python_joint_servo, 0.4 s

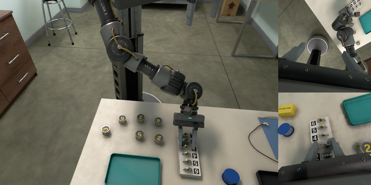R joints 48 11 -70 52 -8 -71 104, 700 -228 836, 54 -46 -70, -65 -76 0, 39. L joints 136 -16 -133 85 -33 48 -162, 505 -56 1227, 0 0 -100, 0 -100 0, 110. Torso joints 862. Camera 930 -604 1483, -61 41 -68, 56 83 0
right.servo_j([0.833, 0.189, -1.219, 0.910, -0.139, -1.237, 1.822])
right.gripper.move(0.039)
left.servo_j([2.381, -0.275, -2.330, 1.483, -0.583, 0.846, -2.821])
left.gripper.move(0.110)
torso.move(0.862)

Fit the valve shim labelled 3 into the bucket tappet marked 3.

right.servo_j([0.832, 0.187, -1.220, 0.903, -0.137, -1.230, 1.821])
right.gripper.move(0.036)
